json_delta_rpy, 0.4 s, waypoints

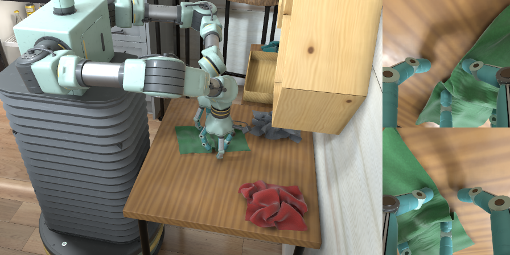R 514 -58 15, 0 0 -100, -68 -73 0, 42, tips 0 -29 146, 23 13 146, -28 16 146. L 465 75 15, 0 -1 -100, 97 -22 0, 53, tips 0 34 146, 29 -17 146, -32 -19 146. Base. Camera 618 -999 846, -16 77 -62, 98 20 0

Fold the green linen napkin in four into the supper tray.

{"right": {"position": {"x": -0.4, "y": 2.0, "z": -2.0}, "rotation": {"roll": -0.3, "pitch": 0.2, "yaw": 0.0}, "grip": 0.13, "thumb": {"thumb_x": 0.0, "thumb_y": 10.1, "thumb_z": -1.9}, "index": {"index_x": -10.5, "index_y": -6.0, "index_z": -3.2}, "middle": {"middle_x": 10.9, "middle_y": -5.8, "middle_z": -2.8}}, "left": {"position": {"x": 0.4, "y": -2.0, "z": -2.0}, "rotation": {"roll": 0.4, "pitch": -0.1, "yaw": 0.0}, "grip": 0.30, "thumb": {"thumb_x": 0.0, "thumb_y": -5.7, "thumb_z": 0.0}, "index": {"index_x": -4.6, "index_y": 2.7, "index_z": 0.0}, "middle": {"middle_x": 5.6, "middle_y": 3.6, "middle_z": -0.1}}, "base": {"forward": -0.1, "left": 0.4, "turn_left": 0.0}}
